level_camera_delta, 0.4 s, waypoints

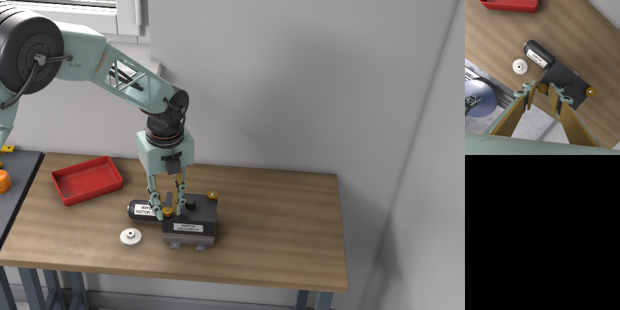R -115 1113 1074, 0 100 0, 90 0 43, 36. Camera 1237, 3 65 76, 100 -5 0

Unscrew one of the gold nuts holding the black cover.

R500500500500574500500
